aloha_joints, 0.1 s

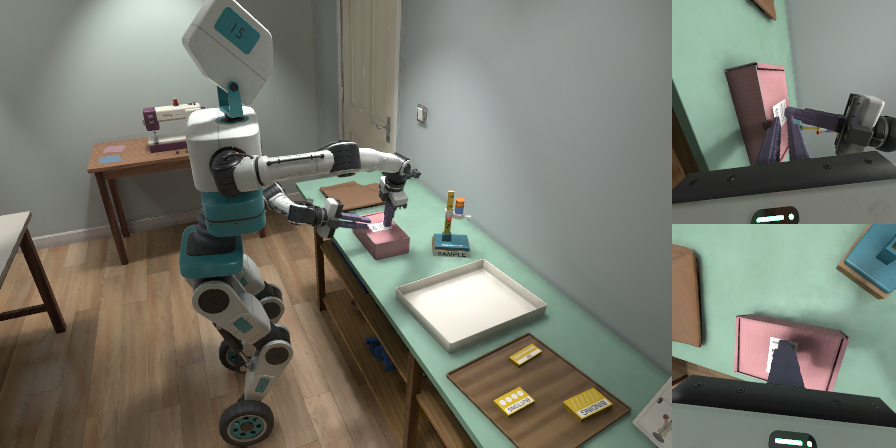R joints 99 14 -122 64 -53 60 29, 562 -57 80, -3 26 -97, 13 -96 -26, 0. L joints 24 -6 -74 94 -48 -93 165, 480 -65 93, 93 14 -34, 34 5 94, 12. Torso joints 325. Base. Camera 87 -1450 896, 18 85 -49, 98 -21 -2
[0.422, -0.111, -1.300, 1.639, -0.832, -1.631, 2.873, 0.10, 1.734, 0.250, -2.138, 1.121, -0.926, 1.040, 0.502, 0.00, 0.325, 0.000, 0.000, 0.000]

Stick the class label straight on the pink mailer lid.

[0.434, -0.131, -1.286, 1.705, -0.765, -1.706, 2.805, 0.39, 1.725, 0.246, -2.138, 1.112, -0.925, 1.039, 0.497, 0.00, 0.323, 0.000, 0.000, 0.000]
